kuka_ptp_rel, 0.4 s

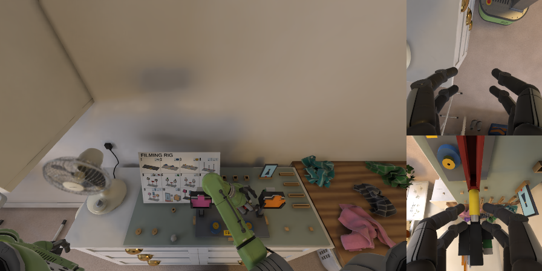R joints -27 -28 68 54 74 147 137, 404 -221 184, 0 -75 -67, 100 -1 1, 30, tips 18 -23 146, 18 23 146, -18 21 146, -18 -21 146. L joints 72 6 2 107 115 154 52, 196 550 138, 0 0 -100, -99 -16 0, 59, tips 18 38 146, 18 -37 147, -18 -37 147, -18 37 147. Torso joints 836. Base. Camera 114 2 887, 72 0 -70, 0 -100 0

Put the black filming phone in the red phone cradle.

R: PTP_REL {A1 0.09, A2 -4.30, A3 10.61, A4 -2.29, A5 -6.96, A6 6.73, A7 -8.92}
R: GRIP(26.2)
R: SET_thumb({thumb_x 0.0, thumb_y 1.6, thumb_z -0.4})
R: SET_index({index_x 0.0, index_y -1.9, index_z 0.0})
R: SET_middle({middle_x 0.0, middle_y -1.6, middle_z -0.6})
R: SET_ring({ring_x 0.0, ring_y 1.4, ring_z -0.6})
L: GRIP(58.5)
